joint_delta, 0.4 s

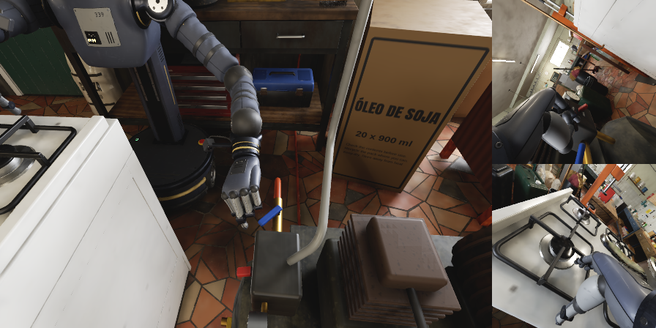R joints 91 9 -67 82 52 -98 62, 610 22 917, 0 0 -100, 100 0 0, 96, tips 15 -12 123, 21 106 124, 4 106 125, -13 107 122, -28 104 102. L joints 31 48 -8 72 53 -35 -31, 693 541 748, 53 28 -80, -85 26 -47, 0, tips 21 -44 80, 18 -47 124, 6 -44 74, -10 -40 66, -22 -38 60. Torso joints 482. Camera 969 589 1229, -68 -10 -73, -10 99 -4

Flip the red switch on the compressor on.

L477446482524277575515500t500500500i500500500m500500500r500500500l500500500
